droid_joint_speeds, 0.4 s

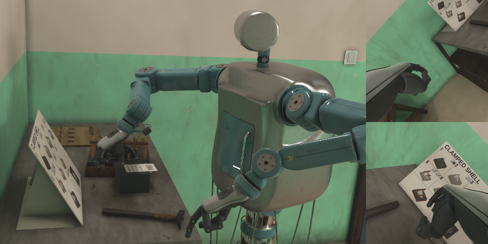R joints 85 50 -97 119 40 -71 80, 489 -189 969, 0 0 -100, 100 0 0, 17, tips 17 24 106, 18 67 108, 7 44 74. L joints 34 98 -49 131 61 -37 33, 379 359 988, 0 0 -100, -95 30 0, 0, tips 33 -78 95, 29 -110 121, 5 -40 64. Torso joints 356. Base. Camera 886 1232 1535, -41 -88 -26, -91 41 6

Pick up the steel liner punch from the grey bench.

[-0.24, 0.32, -0.02, -0.28, -0.16, 0.34, -0.01, 0.88, 0.001, 0.000, -0.003, 0.000, -0.005, 0.000, 0.000, 0.000, -0.003, 0.00, 0.00, 0.00, 0.00, 0.00, 0.00, 0.00, 1.00, 0.000, 0.000, 0.000, 0.000, 0.000, 0.000, 0.000, 0.000, 0.000, 0.000, 0.000, 0.000, 0.000]
